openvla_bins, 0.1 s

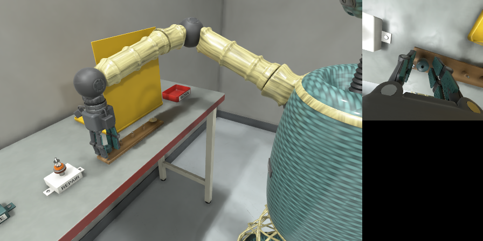R -250 90 754, 4 85 52, 54 -45 71, 42. Base. Camera 502, -4 -85 -52

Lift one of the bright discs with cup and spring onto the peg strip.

128 125 126 128 128 128 97 128 128 128
